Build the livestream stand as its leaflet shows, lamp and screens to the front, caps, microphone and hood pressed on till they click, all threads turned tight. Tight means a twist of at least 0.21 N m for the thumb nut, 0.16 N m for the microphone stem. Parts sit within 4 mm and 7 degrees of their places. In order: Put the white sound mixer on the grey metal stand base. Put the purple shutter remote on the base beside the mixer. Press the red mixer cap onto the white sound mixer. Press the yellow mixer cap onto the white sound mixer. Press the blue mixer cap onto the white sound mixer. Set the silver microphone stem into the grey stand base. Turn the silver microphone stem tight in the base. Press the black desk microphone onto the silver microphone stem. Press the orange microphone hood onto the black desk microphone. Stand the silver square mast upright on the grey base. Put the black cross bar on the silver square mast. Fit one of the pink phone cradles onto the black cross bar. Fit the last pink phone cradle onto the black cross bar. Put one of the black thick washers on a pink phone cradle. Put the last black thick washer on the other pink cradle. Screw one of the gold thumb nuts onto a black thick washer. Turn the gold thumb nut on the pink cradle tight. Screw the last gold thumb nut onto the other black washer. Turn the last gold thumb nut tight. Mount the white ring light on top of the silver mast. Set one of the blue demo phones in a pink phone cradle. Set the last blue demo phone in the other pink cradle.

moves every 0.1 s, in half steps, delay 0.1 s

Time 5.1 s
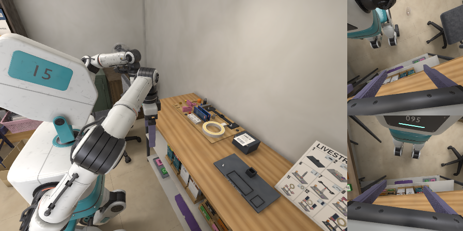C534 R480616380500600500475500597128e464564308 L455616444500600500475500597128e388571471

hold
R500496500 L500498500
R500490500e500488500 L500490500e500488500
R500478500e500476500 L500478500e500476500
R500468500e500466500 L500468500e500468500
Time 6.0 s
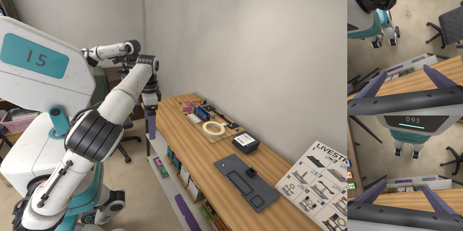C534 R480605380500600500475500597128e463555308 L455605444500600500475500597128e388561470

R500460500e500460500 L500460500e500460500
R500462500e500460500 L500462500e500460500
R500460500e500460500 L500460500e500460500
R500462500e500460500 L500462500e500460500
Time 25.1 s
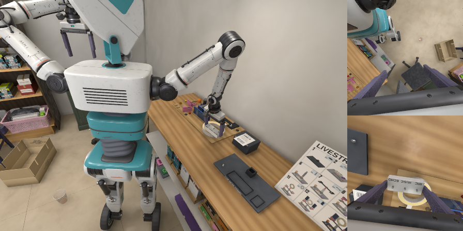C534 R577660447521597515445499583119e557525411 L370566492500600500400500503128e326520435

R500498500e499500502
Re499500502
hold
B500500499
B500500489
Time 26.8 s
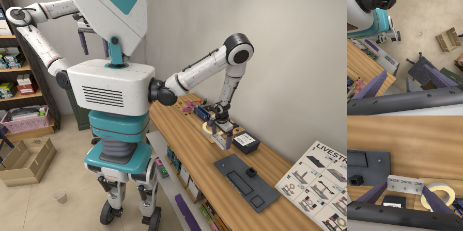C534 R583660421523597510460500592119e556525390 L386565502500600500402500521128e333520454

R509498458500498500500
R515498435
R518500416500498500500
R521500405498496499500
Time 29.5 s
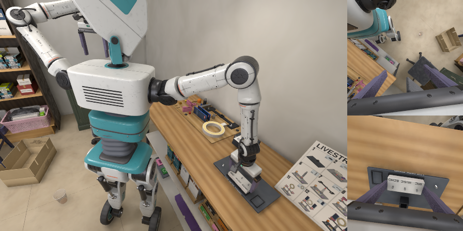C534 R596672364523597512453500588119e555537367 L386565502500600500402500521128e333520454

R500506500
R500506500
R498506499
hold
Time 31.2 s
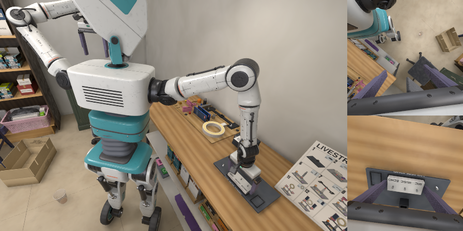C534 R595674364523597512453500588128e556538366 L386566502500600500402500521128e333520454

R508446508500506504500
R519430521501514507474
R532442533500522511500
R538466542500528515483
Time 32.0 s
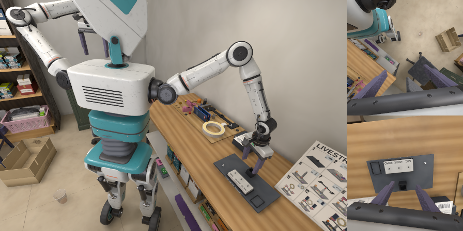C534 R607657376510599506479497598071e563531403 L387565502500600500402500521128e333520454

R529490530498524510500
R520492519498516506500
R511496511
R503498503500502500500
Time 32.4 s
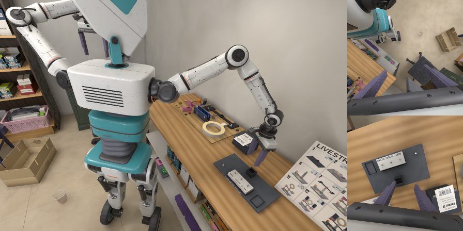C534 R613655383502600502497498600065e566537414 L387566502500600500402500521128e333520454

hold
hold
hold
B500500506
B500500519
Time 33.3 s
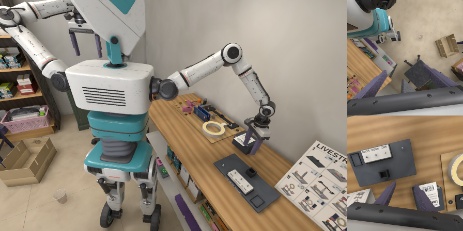C534 R615654405502600502486498599065e564537427 L375566495500600500400500509128e329520444

B500500569
B500500569
B500500566
B500500559
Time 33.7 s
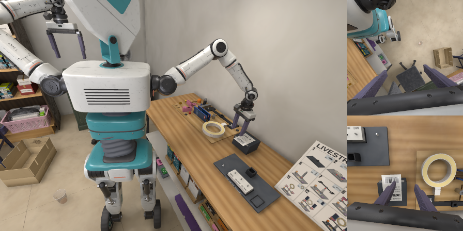C534 R611654443502600502466498594065e557537453 L357566480500600500401500488128e322520420

B500500549
L501500501 B500500537
B500500523
R500502497 B501500510
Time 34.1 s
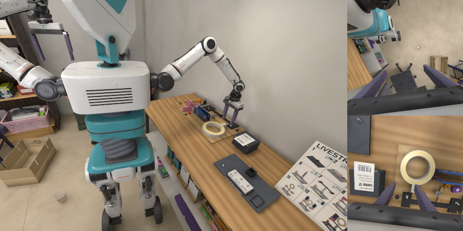C534 R604654467501600502453499588065e548537471 L347566468500600500403500474128e321520402

R502502496 L503500500 B510500513
R500500500 L501500502 B524501528
B537501545
R496498508 L493504508 B544502554
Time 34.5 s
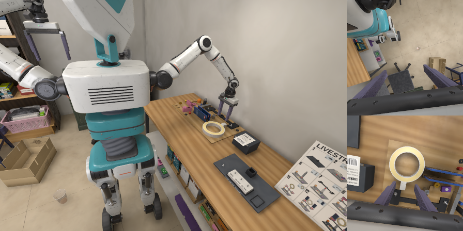C534 R598654483501600503447498585065e543537481 L342565468500600501405500468128e321520400

R498500504 B544502553
B536502544
B523501528
R502500495
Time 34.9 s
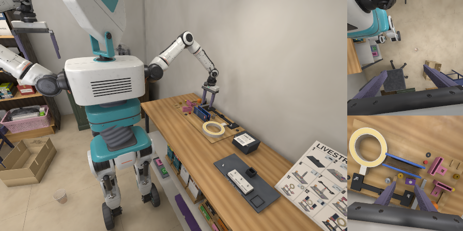C534 R577654524501600502435499576065e523537515 L327566471500600500411500454128e316520399

R505500493
hold
hold
L497502504
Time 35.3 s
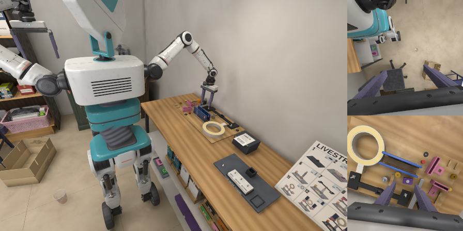C534 R577654524501600503435498576065e521537518 L327565470500600500412500453128e316520399

hold
hold
hold
hold
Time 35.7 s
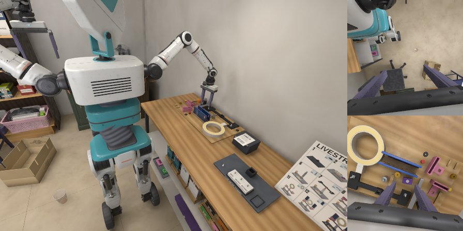C534 R577654525501600503435498576065e521537518 L327565470500600500412500453128e316520399

R499508512498504501494
R498520521496508502493
R496542518496506500500
R497558511497504499500
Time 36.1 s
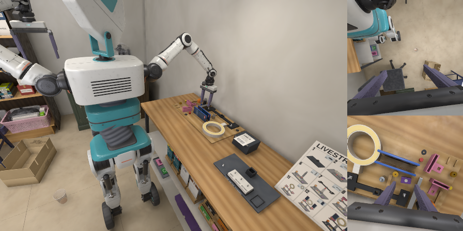C534 R577657528500600501437499578065e521539519 L327565470500600500412500453128e316520399

R500552504
R501534502
R500516500
R500504500500500500500
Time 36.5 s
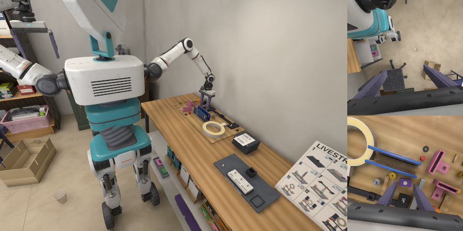C534 R577667529500600500438500579058e524546521 L327565470500600500412500453128e316520399

hold
hold
R500500500
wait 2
R500512500
R500524500
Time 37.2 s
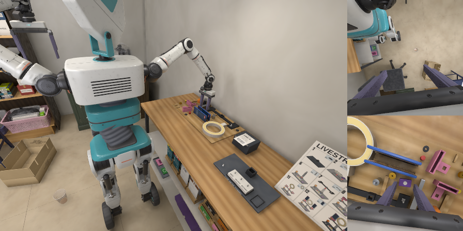C534 R577668529500600500438500579058e524547521 L326565470500600500412500453128e316520399

R500532500
R500534500
R500528500500502500500
R500520500
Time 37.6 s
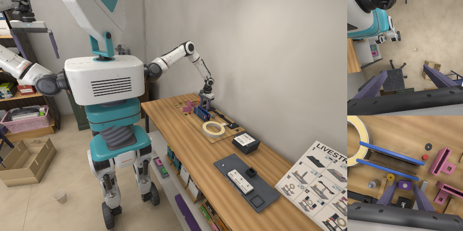C534 R577675529500600500439500579058e527551521 L327565470500600500412500453128e316520399

hold
R500502500
R500500500500500500482
hold
hold
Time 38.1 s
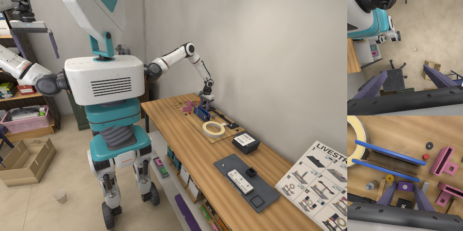C534 R576677529500600500439500579058e528553520 L327565470500600500412500453128e316520399

hold
hold
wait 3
R501482502
R501462502
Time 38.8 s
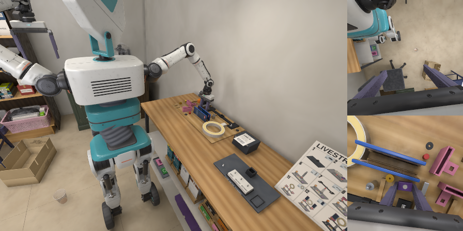C534 R576677529500600500439500579049e528553520 L327565470500600500412500453128e316520399

R505442504500508500500
R513426507500516500500
R522424511501524502500
R528428515500530500500
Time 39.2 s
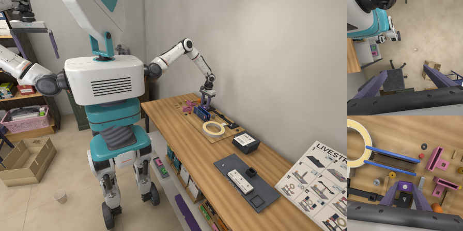C534 R578664530500600500444500583049e523546522 L326566470500600500412500453128e316520399

R528438515500530500500
R523446515500526500500
R516462510500520500500
R510476506500512500500
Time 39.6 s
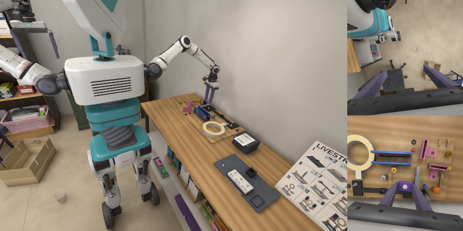C534 R584650533500600500464500593049e520544523 L327566470500600500412500453128e316520399

R506488504500506500500
hold
hold
hold
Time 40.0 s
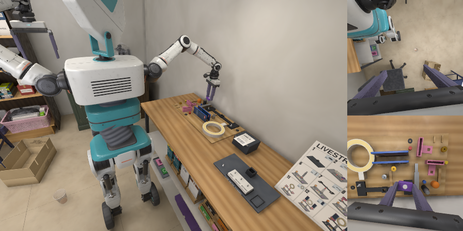C534 R585647534500600500470500595049e520544523 L327565470500600500412500453128e316520399

hold
B500500498
B500500492
B500500482
B500500473
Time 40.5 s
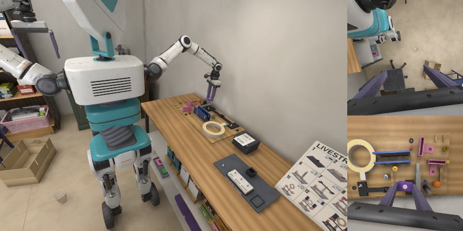C534 R587647531500600500471500596049e521544522 L327566472500600500411500455128e316520400

R502500499 L501500502 B500500464
R501500497 B500500456
R501500497 B500500449
R502500499 B500500442
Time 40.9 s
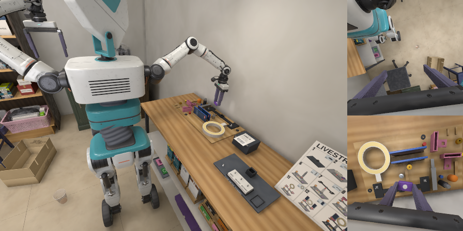C534 R598647511500600500483500599049e530544511 L333566484500600500406500466128e313520413

R502500499 B500500436
L503500500 B500500431
B500500427
B500500424
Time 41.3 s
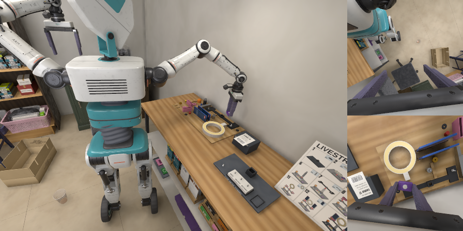C534 R612647474500600500503500600049e545544490 L347566502500600500401500486128e313520436

B500500422
R501500498 B500500421
B500500421
B500500423
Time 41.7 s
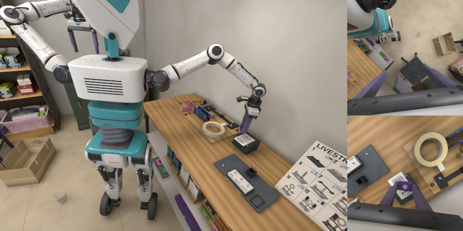C534 R617647428500600500528500596049e556544459 L368566520500600500401500510128e318520463

B500500425
B500500429
B500500433
R499500502 B500500438
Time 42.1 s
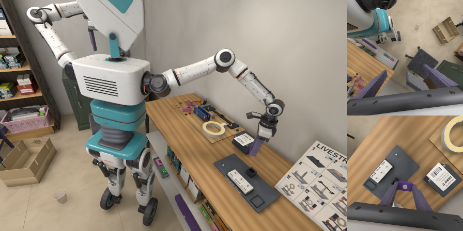C534 R612647385500600501549500587049e560544429 L390566531500600500406500533128e329520488

B500500444
B500500452
L498500502 B500500460
B500500468
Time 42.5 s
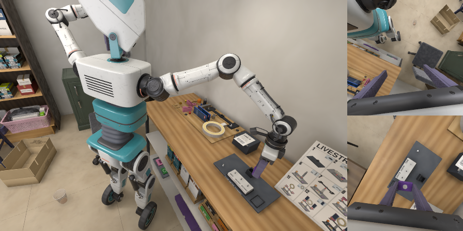C534 R603647355500600501563499578049e558544405 L408566536500600500412500548128e341520505

R500500502 B500500476
B500500485
R502498504 L498500500
hold
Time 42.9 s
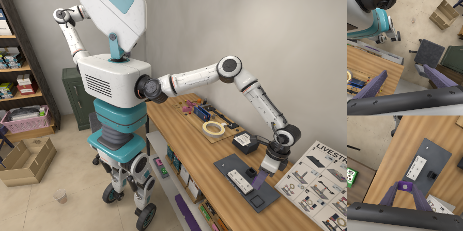C534 R598647344500600500568500574049e556544396 L415566537500600500416500554128e347520511

hold
hold
hold
R506500496500506500500
R512502495500514500500
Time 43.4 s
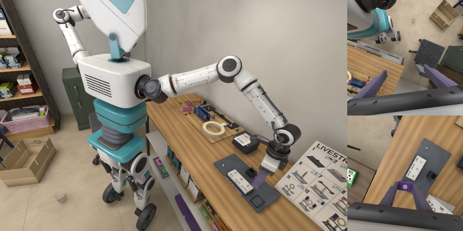C534 R598647345500600500567500574049e556544396 L414565537500600500415500553128e347520511

R520508491500522500500
R527516485500530500500
R531536483500532500500
R529560485500530500500
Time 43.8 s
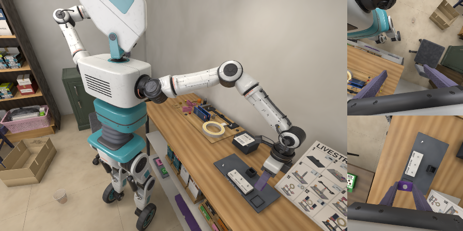C534 R602648342500600500579500562049e558549394 L414566537500600500415500553128e347520511

R521576489500522498500
R512578495500514498500
R506562498e495528470
R502540500
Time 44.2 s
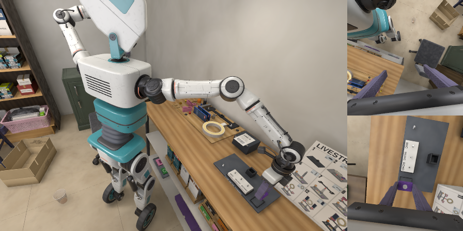C534 R607664340499600500588500547049e560562387 L414565537500600500415500553128e347520511

R500520500
hold
hold
hold
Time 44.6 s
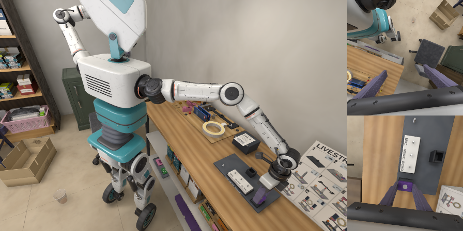C534 R607669340500600500588500547049e559564383 L414566537500600500415500553128e347520511

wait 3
R502506502
R502512504
R500516500
R500516500
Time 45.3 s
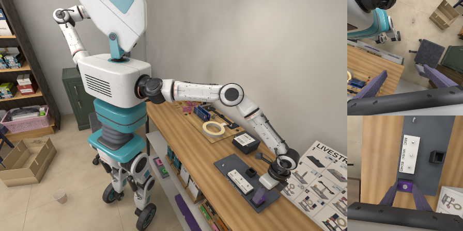C534 R607671341500600500588500547049e559565383 L414566537500600500415500553128e347520511

R500514500
R500512500
R500510500
R500508500
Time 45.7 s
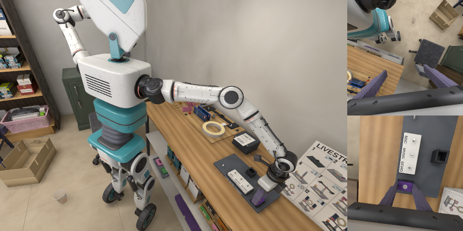C534 R607674340500600500588500547049e559567382 L414566537500600500415500553128e347520511

R500508500
R500506500
R500504500
hold
hold
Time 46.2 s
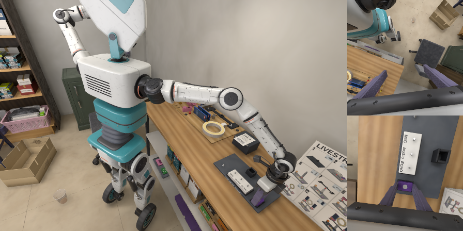C534 R607675340500600500588500547049e559568381 L414566537500600500415500553128e347520511

R500502500
hold
hold
hold
R500500500
hold
hold
hold
R500500500500500500510
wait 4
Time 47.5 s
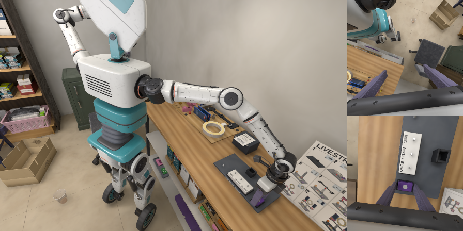C534 R607675340500600500588500547059e559568381 L414566537500600500415500553128e347520511

hold
R500498500
R500486500
R500470502
R496450504
R494434506498498500497
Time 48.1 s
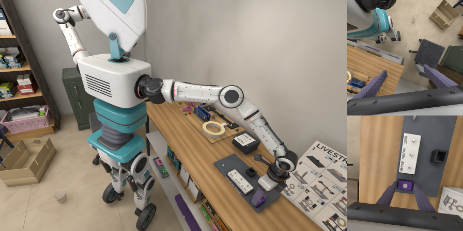C534 R607672340500600500588500547059e559565383 L414565537500600500415500553128e347520511

R488430509
R483438513500498500500
R485456511
R490472508500498502500
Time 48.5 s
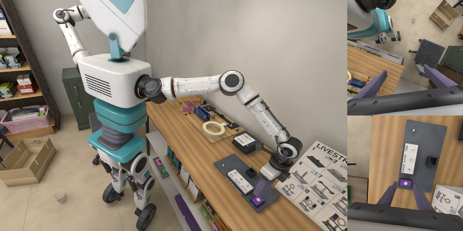C534 R605657343501600500588500548056e559554390 L414566537500600500415500553128e347520511

R496488504
hold
hold
hold
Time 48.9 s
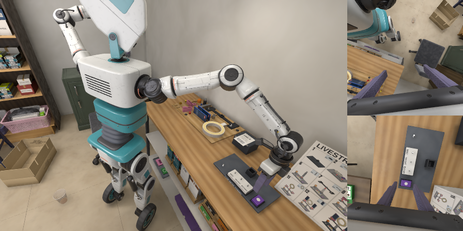C534 R603654344500600500587500548056e558551392 L414566537500600500415500553128e347520511

B500500503
B500500509
B500500518
B500500528
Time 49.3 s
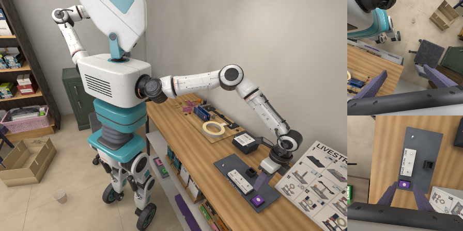C534 R605654347500600500587500550056e559551394 L412565537500600500414500552128e346520510

R500498502 L498500500 B500500537
B500500545
R502500502 B500500552
B500500558
